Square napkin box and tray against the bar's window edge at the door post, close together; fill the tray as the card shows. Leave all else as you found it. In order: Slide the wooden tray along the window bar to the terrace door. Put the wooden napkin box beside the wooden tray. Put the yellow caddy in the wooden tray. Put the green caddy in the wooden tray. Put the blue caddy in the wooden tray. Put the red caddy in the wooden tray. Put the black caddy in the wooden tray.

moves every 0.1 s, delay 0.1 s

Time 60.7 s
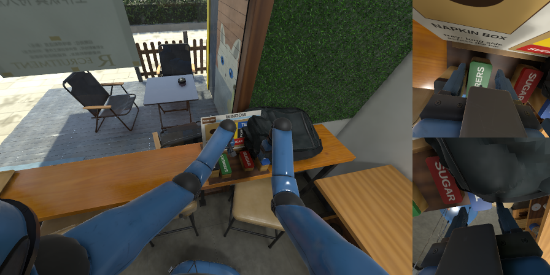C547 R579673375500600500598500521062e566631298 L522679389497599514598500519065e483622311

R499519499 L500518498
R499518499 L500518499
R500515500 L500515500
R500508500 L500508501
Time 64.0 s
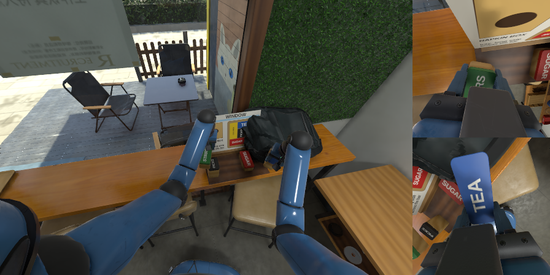C547 R579659361496596527584518448048e565645279 L501663387501599515599500489054e471630308

R496495510499531507500
R498495511498531506500
R498496510498531506500
R498497510499531505500
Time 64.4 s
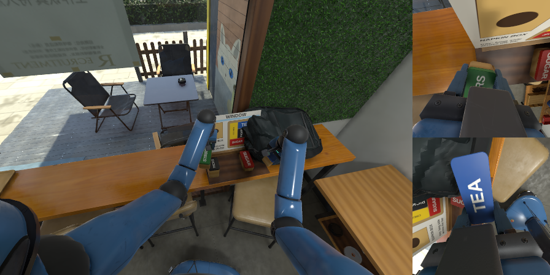C547 R578657366499597526549523416048e565642283 L501663387501599515599500489054e472631308

R498497508499527503500
R498497506499520502500
R498498503500512501500
R499499501500505500500
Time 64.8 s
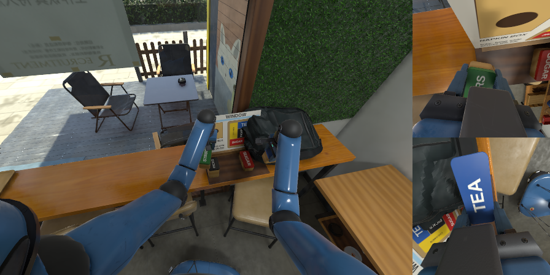C547 R577656370503597524514523404048e564640287 L501663387501599515599500489054e472631308

hold
hold
hold
B500502500
B499506501
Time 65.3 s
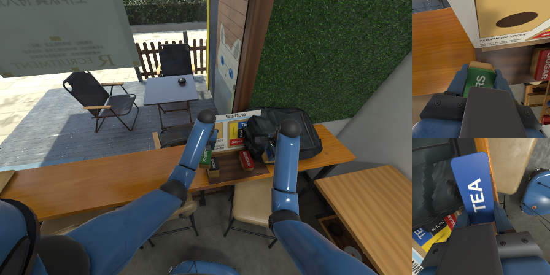C547 R577656370504597524512523403048e563640288 L501663387501599515599500489054e472631308

B499510502
R498498499500501499500 B499514503
B498518504
B497522504
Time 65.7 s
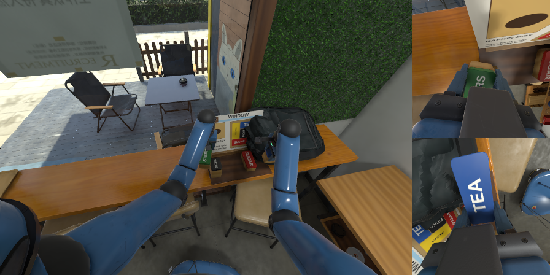C547 R576656370504597524512523403048e563640288 L500663387501599515599501489054e471631308

B497525504
B497529505
B497533506
B496536507
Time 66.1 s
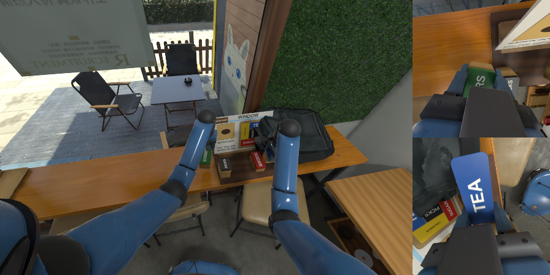C547 R577656370504597523511523403048e563640288 L501663387501599515599500489054e471631308

B496539508
B495543508
B495546509
B494549509
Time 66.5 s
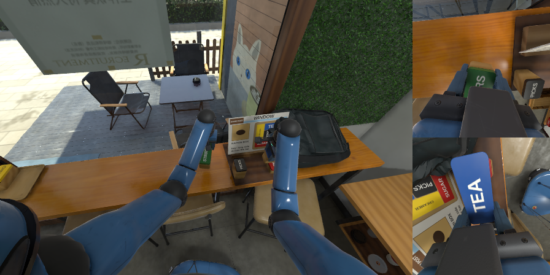C547 R577656370504597523511523403048e563640288 L501663387501599515599501489054e471631308

B494551510
B494553510
B494555511
B494558511
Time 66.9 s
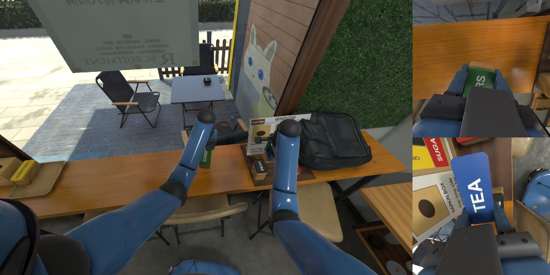C547 R577656370504597523511523403048e563640288 L501663387501599515599500489054e471631308

B494560511
B493561511
B493562512
B493564512
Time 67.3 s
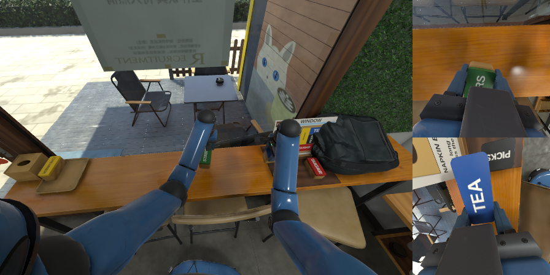C547 R577656370504597523511523403048e563640288 L501664387501599515599500489054e471631308

B493564512
B492564512
B492565512
B493565512
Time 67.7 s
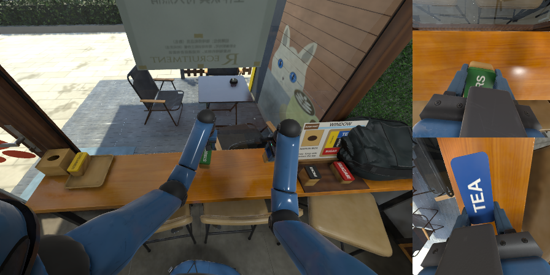C547 R577656370504597523511523403048e560640288 L501663387501599515599500489054e468631308

B493564512
B493564512
B493564512
B493563512
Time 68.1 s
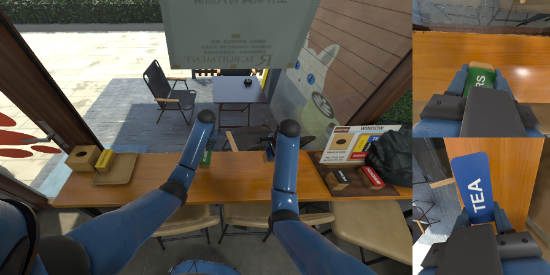C547 R577656370504597523511523403048e564640288 L501663387501599515599500489054e472631308

B493561512
B493559511
B493557511
B494556511
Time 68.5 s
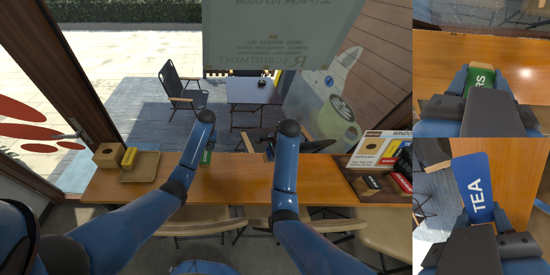C547 R577656370504597523511523403048e564640288 L501663387501599515599500489054e472631308

B494554510
B494551509
B495548509
B495546509
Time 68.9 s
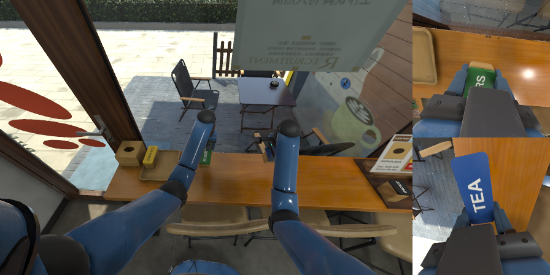C547 R577656370504597523511523403048e564640288 L501663387501599515599500489054e472631308

B495543509
B495540508
B496537507
B497533506
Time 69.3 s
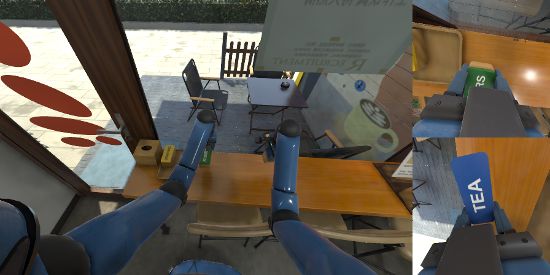C547 R577656370504597523511523403048e564640288 L501663387501599515599500489054e472631308

B497529505
B497526505
B498522504
B498518503
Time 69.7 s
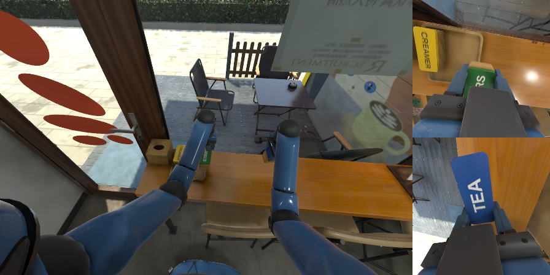C547 R577656370504597523511523403048e563640288 L501663387502599515599500489054e471631308

B498514503
B499510502
B500506501
hold
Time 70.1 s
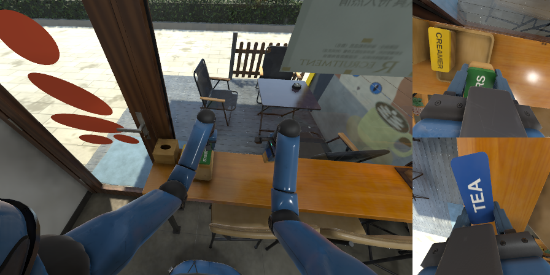C547 R577656370504597524511523403048e564640288 L501663387501599515599500489054e472631308

hold
hold
hold
hold
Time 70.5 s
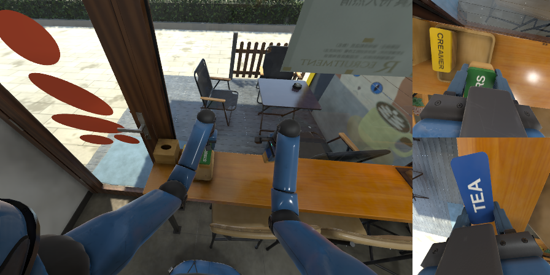C547 R577656370504597523511523403048e563640288 L501663387501599515599500489054e471631308

hold
L499511500
L500525501
L500537502500499500500
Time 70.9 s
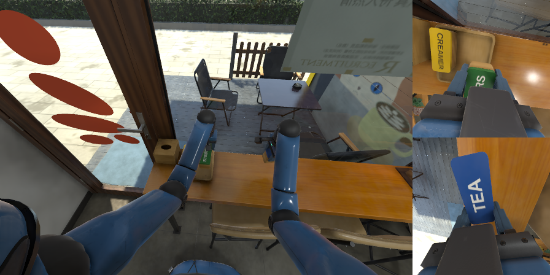C547 R577656370504597524511523403048e564640288 L501665387501599515599500489054e472631308

L500541503
L499536502500499499500
L499527501
L499518500
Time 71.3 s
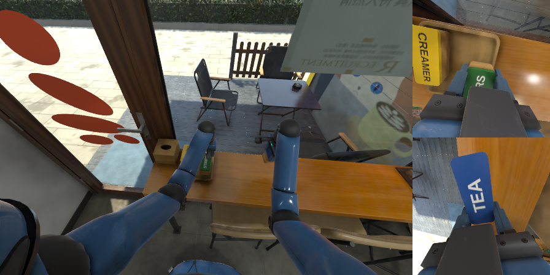C547 R577656370504597523511523403048e563640288 L501682388501599514600500490054e470633306

L499513500
L500509500
L500507499
hold
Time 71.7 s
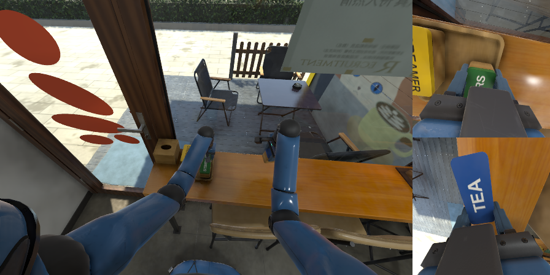C547 R577656370504597523511523403048e563640288 L500689389502599515600500490054e470633306

hold
hold
L500500499500500500516
hold
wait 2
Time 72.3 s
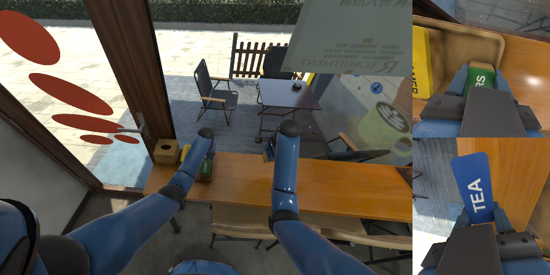C547 R577656370504597523511523403048e563640288 L501690389502599515600500490054e470633305

hold
hold
R499499500500501500500 L500497500
R496499503499504500500 L500488499
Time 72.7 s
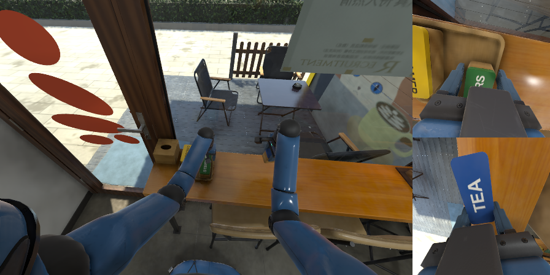C547 R577656370504597523511523403048e563640288 L501690388502599515600500490070e470633305

R493499506499508501500 L502477496501500500500
R489500510498512502500 L507468487502500500500
R486500513497515503500 L512465477504501500500
R485499514497516504500 L518470468505502500500
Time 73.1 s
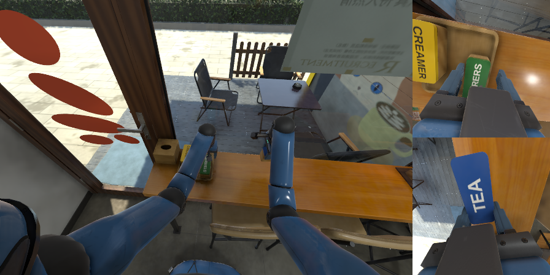C547 R573657373505598520496520402048e562638291 L503679385502598517600500490070e470635303

R485499514497517504500 L522479462505502500500
R485499514496516504500 L524488459506502499500
R486499514495515504500 L523495460506502499500
R489499511495512503500 L518499468504502500500
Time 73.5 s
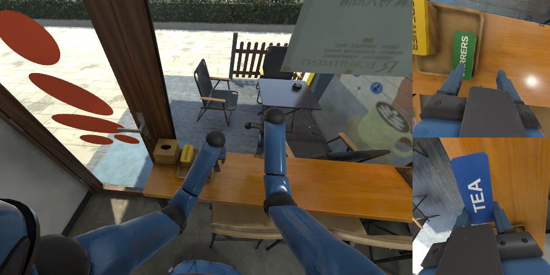C547 R566657380503599513471513405048e560632299 L512671369504596526599500487070e472642291

R493499508497508502500 L513500477502501500500
R496499504 L507501488
R499499501499501500500
hold
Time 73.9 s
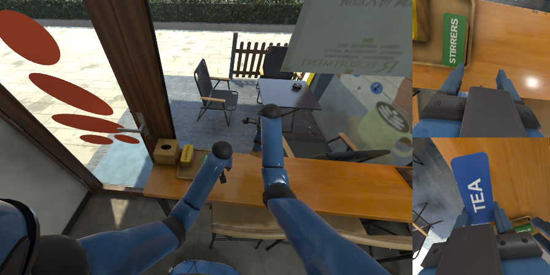C547 R564657383501600508461508408048e559627304 L517671360504596529599500486070e472646283

R500499499500500500500 L500499500
hold
hold
L500500499501500500500 B500501501
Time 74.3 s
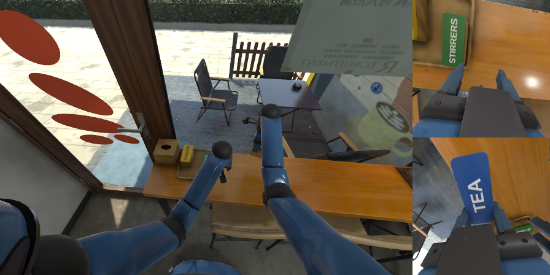C547 R564657383501600508461508408048e559627304 L517671361504596529599500486070e472645283

B500506510
B500515525
B500526542
B500534554
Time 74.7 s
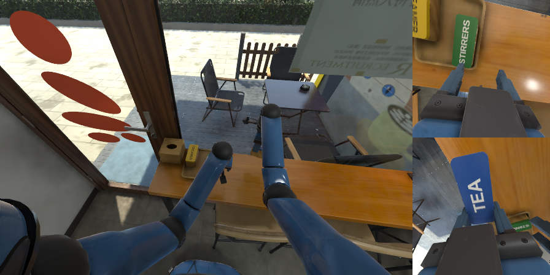C547 R563657383500600508461507408048e559627303 L516671361503595530599501486070e471646284

B500538561
B500538562
B499535557
R504498497 B499528546
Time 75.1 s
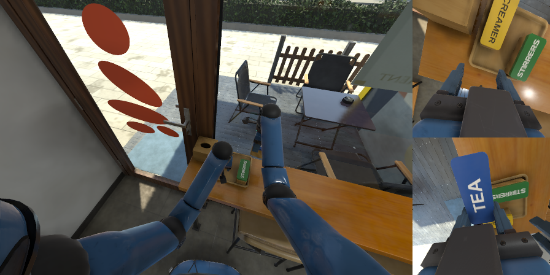C547 R564657382502600507461507408048e565627301 L518671360504596529599500486070e477646282

B500518531
B500507513
hold
L505500501
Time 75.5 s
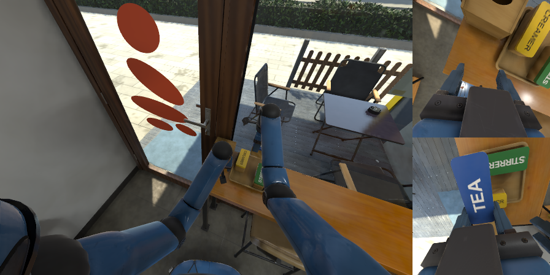C547 R564656383502600508461508408048e561627304 L518671361505595530599500486070e473646283

hold
hold
hold
hold
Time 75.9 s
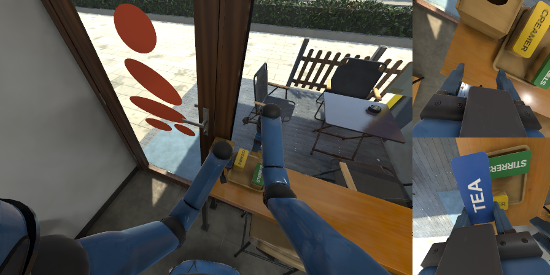C547 R563657383501600508461507408048e558627304 L517671360504595530599501486070e471646283

hold
hold
hold
R502506503499500500500
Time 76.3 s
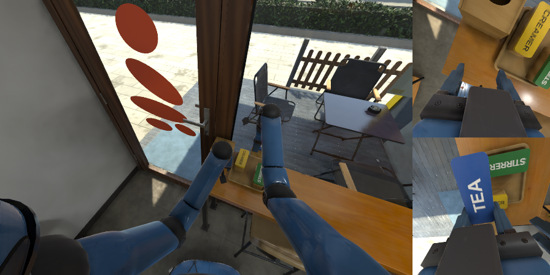C547 R564657383501600508461508408048e559627304 L517671361504595530599500486070e472646283

R502512506497500500500
R502517509496500500500
R503520511496500501500
R503517509497501501500
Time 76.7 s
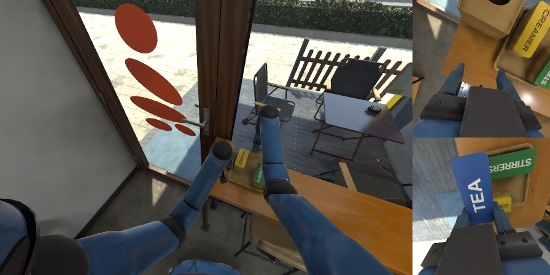C547 R565663386501600503461503408048e560624306 L517671361504595530599500486070e472646283

R503514506498501500500
R503514502
R501516499
R499519499
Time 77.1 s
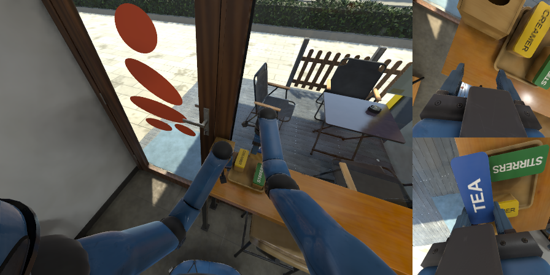C547 R566670388500600500461500408048e560621309 L517671361504595530599500486070e472646283

R498521499
R498522499
R498521499
R499516499
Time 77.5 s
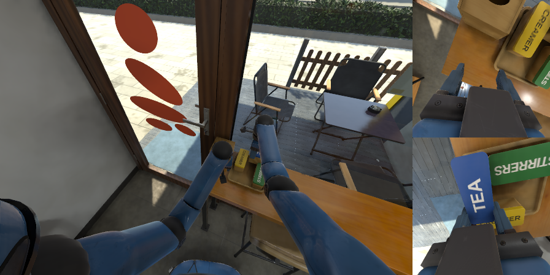C547 R565680388500600500461500408048e560622308 L517671361504595530599500486070e472646283

R500511499
R501505500
R501501500
hold
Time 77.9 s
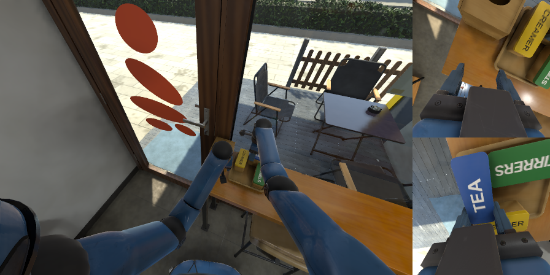C547 R565684388500600500460500408048e560622308 L517671361504595530599500486070e472646283

hold
R501501500500499500514
hold
hold
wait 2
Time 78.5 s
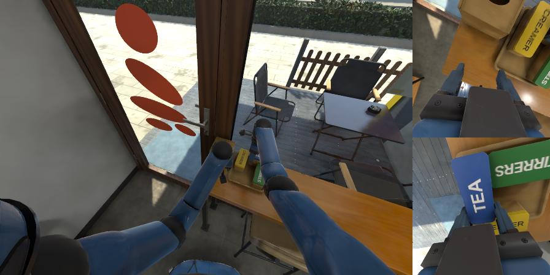C547 R565684388500600500461500408061e560622309 L517671361504595530599500486070e472646283

hold
R500492499
R501480498500498500500
R507475494500492500500
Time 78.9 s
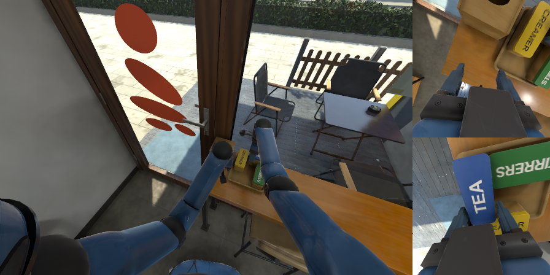C547 R565683388500600500461500408062e560622308 L517671361504595530599500486070e472646283

R517479487500484499500
R526485481499476499500
R530491477499470499500
R533494475499468499500 L506499499
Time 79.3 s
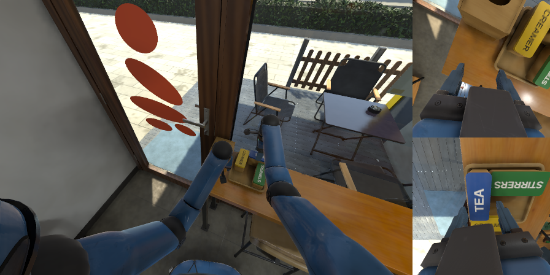C547 R572674383501600500483500401062e563626304 L517671361504595530599500486070e472646283

R534495475499468498500 L516498498
R533496475500467498500 L527497496
R533497475500467498500 L538496494
R534497475499467498500 L545496493
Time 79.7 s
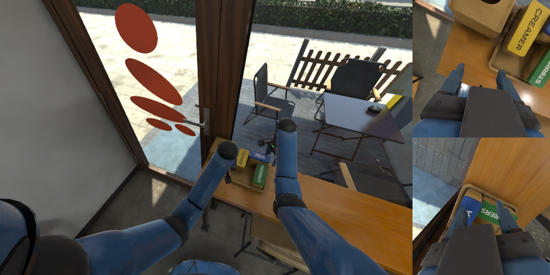C547 R585672374503600501526500403062e568633296 L522670360504595530599500486070e475644284

R534498475499467499500 L548495494
R533500476500468499500 L548495494
R533500476501468498500 L548495493
R532500476501468498500 L547495493
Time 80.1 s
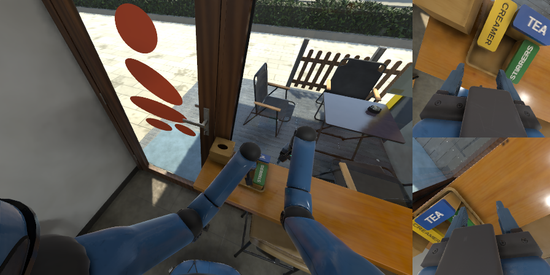C547 R601671362504600503573499432062e573638288 L544668357503595530599501486070e487638287

R531499476500468499500 L544494493
R527499479500472499500 L538495494
R521500485500479499500 L529497496
R512500491500487499500 L517498498
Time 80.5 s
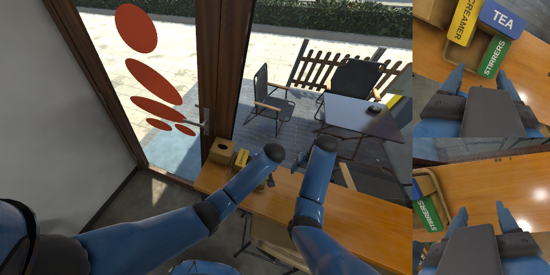C547 R614671353504600506595498468062e578641282 L561667355503595530599501486070e499628290

R504500496 L506499499
hold
hold
hold
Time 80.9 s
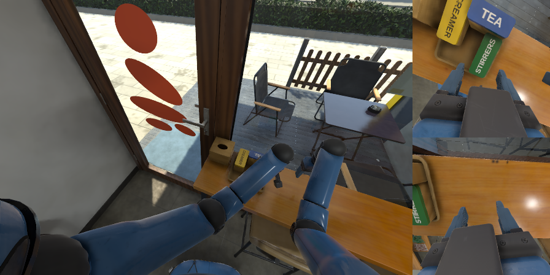C547 R618671349504600507599498483062e579641280 L568666354504595530599500486070e502626290

hold
hold
hold
L499500500
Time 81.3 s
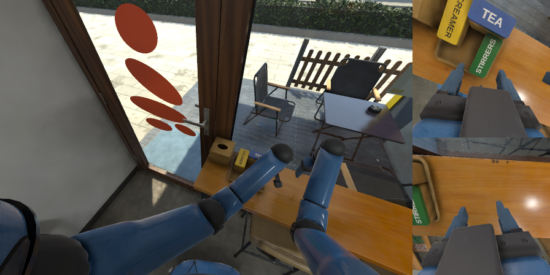C547 R618671349504600507598497483062e579641280 L568666354504595530599500486070e502626290

hold
hold
R500499500 L500499500
hold
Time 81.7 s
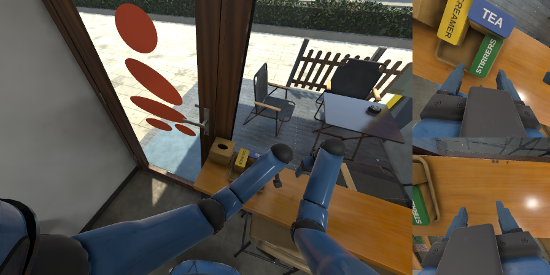C547 R618671349504600507598497483062e579641280 L568666354504595530599500486070e502626290

B500499500
B499497500
B499494499
B498491498
B498488498
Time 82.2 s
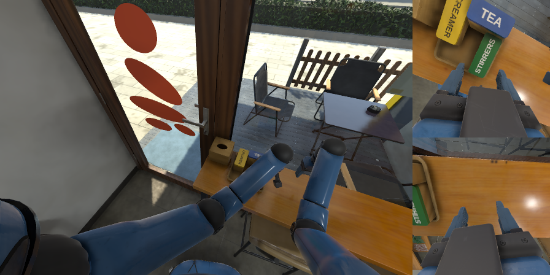C547 R618671349504600507598497483062e580641280 L568666354504595530599500486070e503626290

B497486497
B497483497
B496481496
B496479496
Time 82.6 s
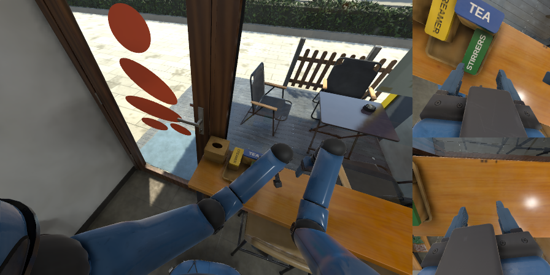C547 R618671349504600507598497483062e579641280 L568666354504595530599500486070e502626290

B495477496
B495474495
B495471494
B494469494
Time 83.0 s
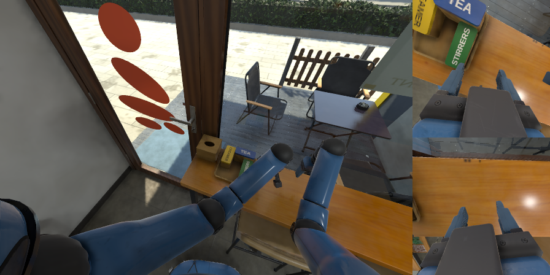C547 R618671349504600507598497483062e581641280 L568666354504595530599500486070e504626290

B493467494
B493465494
B493464493
B493462492
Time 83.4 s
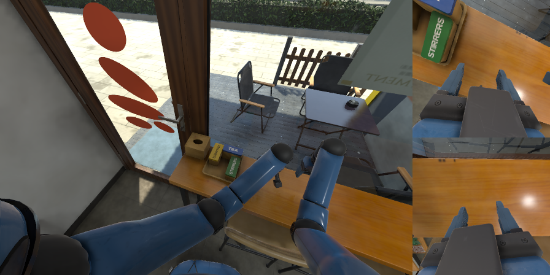C547 R618671349504600507598497483062e579641280 L568666354504595530599500486070e502626290

B492460492
B492458492
B491457492
B491455492
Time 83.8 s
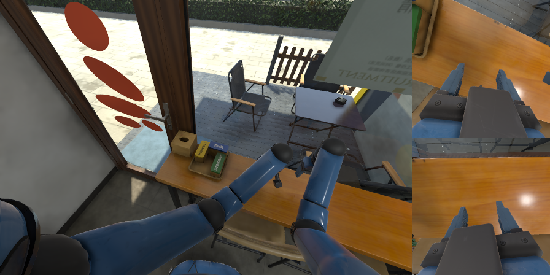C547 R618671349504600507598497483062e580641280 L568666354504595530599500486070e503626290

B491454491
B491453491
B490452491
B490450491
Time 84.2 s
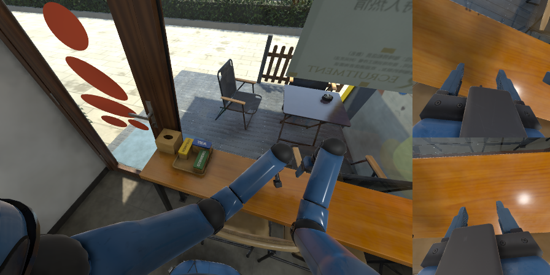C547 R618671349504600507598497483062e579641280 L568666354504595530599500486070e502626290

B490449490
B490449490
B490449490
B490448490
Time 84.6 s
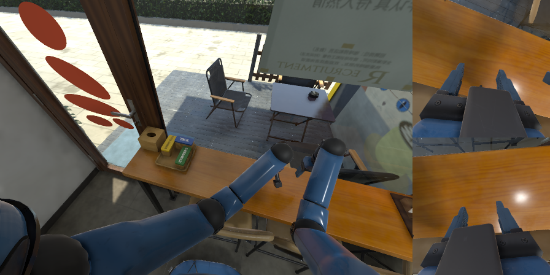C547 R618671349504600507598497483062e579641280 L568666354504595530599500486070e502626290

B490448490
B489448490
B489448490
B490447490
